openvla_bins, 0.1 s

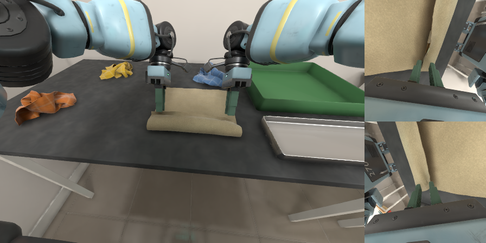R 154 -33 392, -6 97 21, 8 -21 97, 20. L -74 -47 411, -5 97 22, -8 22 -97, 20. Base. Head 6 46. Camera 311, 0 -70 -72

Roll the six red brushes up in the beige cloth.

129 124 128 134 129 129 47 128 125 127 134 128 127 47 128 128 128 128 128
